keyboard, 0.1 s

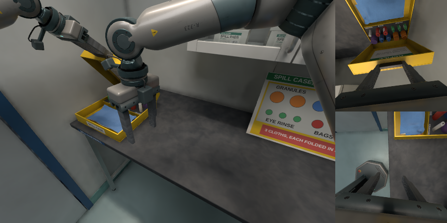R -79 300 308, 0 100 0, 63 0 78, 80. L -280 142 613, 37 65 66, -87 0 49, 80. Base. Head -2 36. Camera 478, 0 59 81, 100 0 0

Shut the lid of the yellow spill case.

L> a2 f3 s4 x5
